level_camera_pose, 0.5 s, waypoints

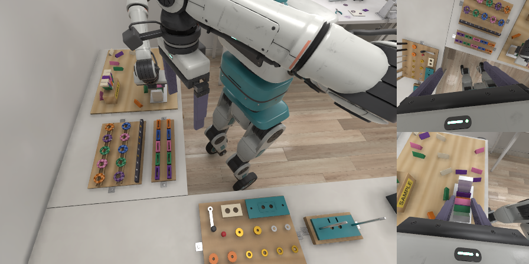R -183 613 683, -6 79 61, 100 0 10, 49. L -27 364 329, 0 100 0, -52 0 86, 128. Base. Camera 1532, 2 83 56, 100 -2 0
R454653421494579561600500510049 L493591332500600500448500586128 B500500500

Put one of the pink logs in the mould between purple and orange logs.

R454653421494579561600500510062
